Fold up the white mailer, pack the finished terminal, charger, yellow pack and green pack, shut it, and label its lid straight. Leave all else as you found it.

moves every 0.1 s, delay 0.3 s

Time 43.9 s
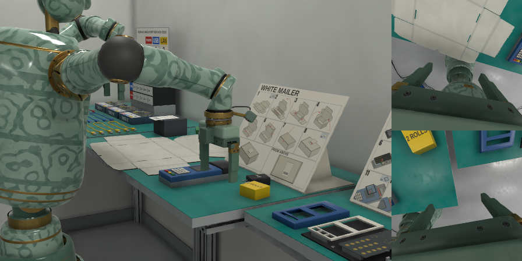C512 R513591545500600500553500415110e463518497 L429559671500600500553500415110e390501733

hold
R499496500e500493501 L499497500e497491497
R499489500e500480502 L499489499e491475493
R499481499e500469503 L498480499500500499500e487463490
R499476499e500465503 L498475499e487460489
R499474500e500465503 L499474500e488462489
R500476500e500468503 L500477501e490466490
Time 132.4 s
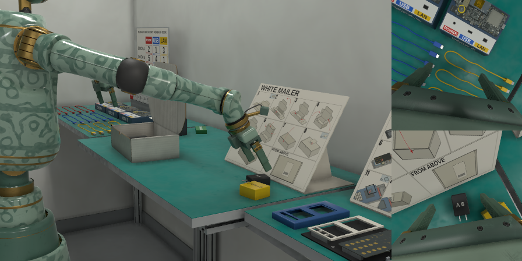C512 R547601607547587514530500404107e459532568 L395591849523595521568500427110e331531786

R500527498
R499515499
R499504500
hold
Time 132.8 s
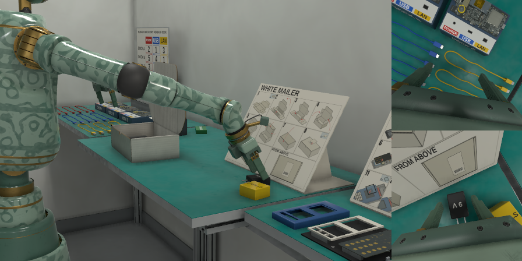C512 R547610605547587513528500404067e459536571 L395592849523595521568500427110e331531786

hold
R500499500500500500460
R500499500500500500460
R500499500500500500460
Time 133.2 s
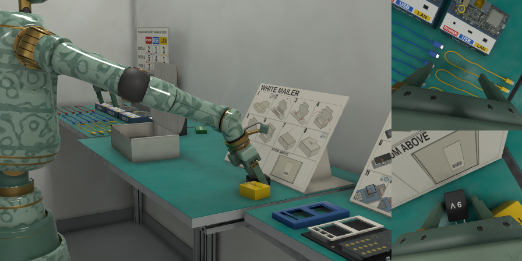C512 R547614605547587513528499404067e459538572 L395591849523595521568500427110e331531786

R499500500500500500490
R497498501500500500490
R487493508500500500490
R475486515500499500500
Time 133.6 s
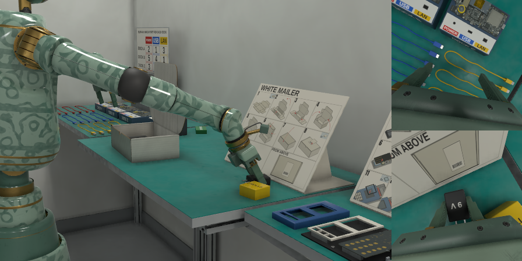C512 R547614605547587513528499404043e459538572 L395591849523595521568500427110e331531786

R464481521
R458477524501498500500
R457477525e492485481
R457478526500498500500
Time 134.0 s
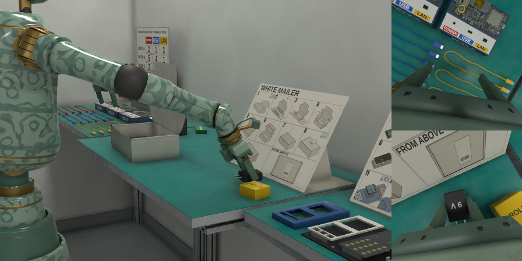C512 R539610610547587513529499404043e458536567 L395592849523595521568500427110e331531786

R457477527
R457477526500498501500
R457477526
R457478526500498501500
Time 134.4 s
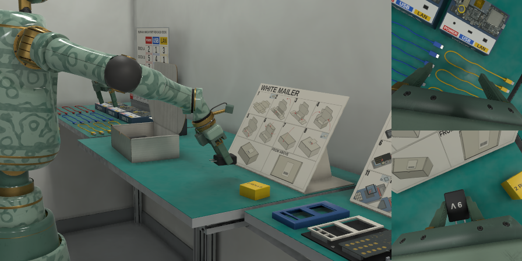C512 R521601621548587515531499405043e454530559 L395591849523595521568500427110e331531786

R457479528500498500500
R458480530500498500500
R460483534e513498517
R462486537500498501500e517498527
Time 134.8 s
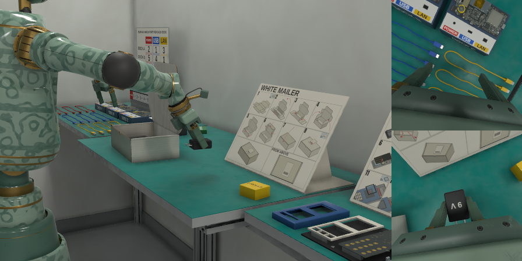C512 R502591632547587516533499406043e453528557 L395592849523595521568500427110e331531786

R464489540500498501500e519501534
R466492542500498500500e519503541
R469496545e519502548
R472498546500498500500e515503552
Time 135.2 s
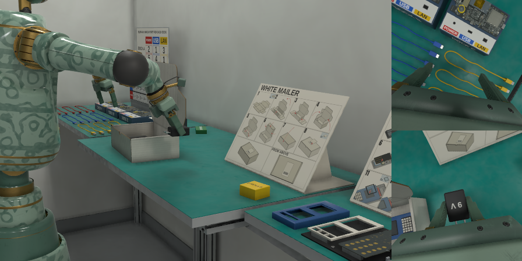C512 R485585647546587517536499407043e458527564 L395591849523595521568500427110e331531786

R474499547e512503553
R474501547501498501500
R474505546
R476509542501498500500
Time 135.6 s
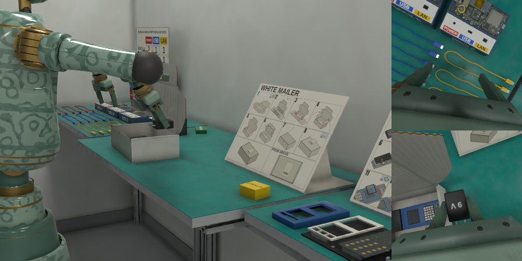C512 R472583667546587518538499407043e466528585 L395591849523595521568500427110e331531786

R482521531
R489532518
R495536508
R498533501
